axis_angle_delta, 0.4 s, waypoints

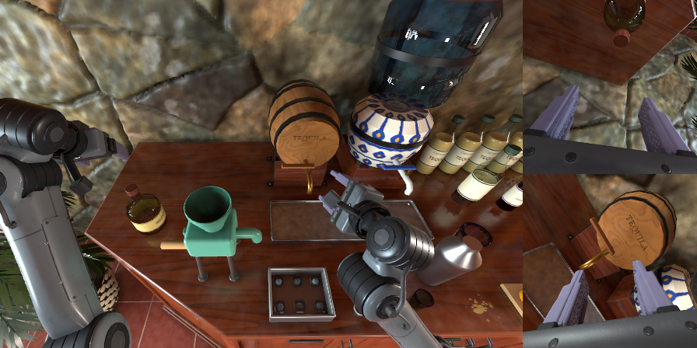R 536 -266 1320, 91 -3 -41, 35 -44 82, 56. L 720 240 1368, 61 0 -80, -1 100 0, 75. Base. Head -14 46. Camera 238 -20 1726, 67 -17 -72, -25 -97 0

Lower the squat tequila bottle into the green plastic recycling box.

right position: 0.0 0.0 0.0
left position: 0.0 1.1 -11.9
base: 0.0 0.0 0.0
head: 0.1 0.2
